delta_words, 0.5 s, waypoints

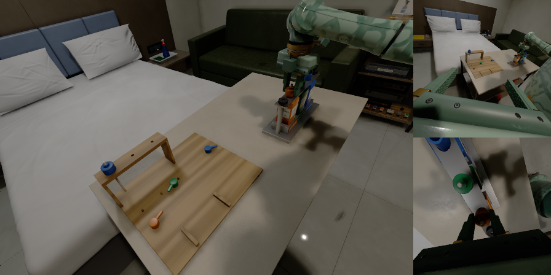R 247 337 574, 0 100 0, 55 0 -83, 32. L -17 84 -228, -25 35 90, 97 6 25, 110. Base. Camera 509, -8 67 74, 99 12 0

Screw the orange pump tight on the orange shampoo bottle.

R left 1 down 1 near 1 cw 65 close 32 L left 1 B500500500
